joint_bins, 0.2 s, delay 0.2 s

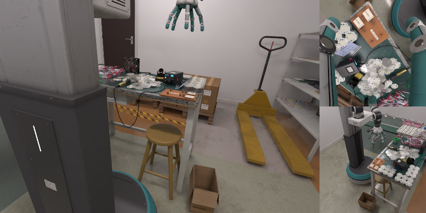R joints 29 21 112 0 48 -119, 487 -231 1112, 0 0 -100, 0 100 0, 158, tips 0 -90 147, 85 -28 147, 53 73 147, -53 73 147, -85 -28 147. Torso joints 825. Base. Camera -392 -418 1047, 88 29 -39, 34 -94 6

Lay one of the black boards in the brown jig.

128 128 128 128 128 128 255 128 128 128 128 128 128 128 128 128 128 128 128 128 128 128 128 129 157 127
